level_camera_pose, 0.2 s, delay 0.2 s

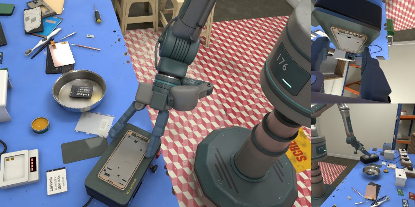R 37 555 312, -22 67 -71, 93 -8 -36, 80. Camera 643, 8 77 63, 100 -10 0
R509639328478567429593492464080

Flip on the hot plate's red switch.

R515636329457569442586513451050
